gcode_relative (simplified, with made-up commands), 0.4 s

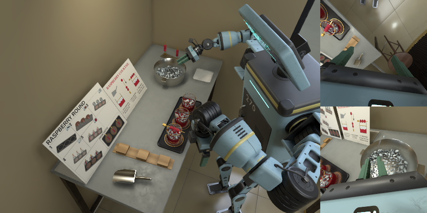R 297 -594 1015, 86 5 -52, 4 -100 -3, 20. L 439 177 1188, 1 0 -100, 1 100 0, 110. Base. Camera 688 632 1970, -14 -66 -74, -98 20 1

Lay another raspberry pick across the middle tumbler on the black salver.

T1 G91 G1 X-20.8 Y-55.2 Z-6.4 A0.6 B-7.1 C-15.2 S19.6
